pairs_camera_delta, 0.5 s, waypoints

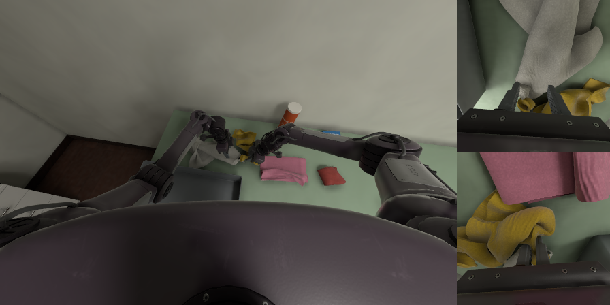R 108 31 828, -39 36 85, -14 89 -44, 7. L -2 -6 803, 22 49 85, 11 -87 47, 50. Base. Head 0 62. Camera 783, 0 -47 -88

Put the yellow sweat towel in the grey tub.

R: position x=-1 y=+2 z=+4 rotation rx=-0.1 ry=-0.3 rz=+0.7 grip=-3 | L: position x=+8 y=+4 z=+3 rotation rx=-0.1 ry=+1.8 rz=+1.3 | base forward=+0 left=+0 turn_left=+0.0
